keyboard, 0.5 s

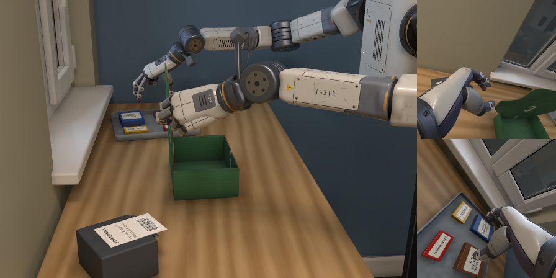R -178 471 1680, -14 97 22, -96 -8 -25, 88, tips 15 -4 124, 24 98 126, 7 98 125, -10 40 66, -21 39 60. L -58 327 1023, -29 57 77, 94 0 35, 34, tips 15 -22 124, 24 -71 126, 6 -71 125, -10 -40 66, -22 -39 59. Base. Camera 579, 0 35 94, 100 0 0

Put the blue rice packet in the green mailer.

R> a46 f19 w26 i1 q2
